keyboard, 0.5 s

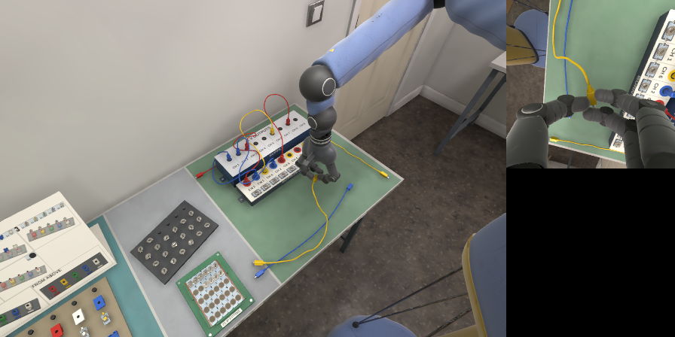R 187 782 569, 9 100 -3, -74 8 67, 0, tips 0 -13 160, 15 14 162, -15 -1 156. Base. Camera 921, -3 79 62, 100 4 0

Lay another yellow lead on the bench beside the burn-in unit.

> d109 f75 w78 i12 l6 B 0 0 -0.1
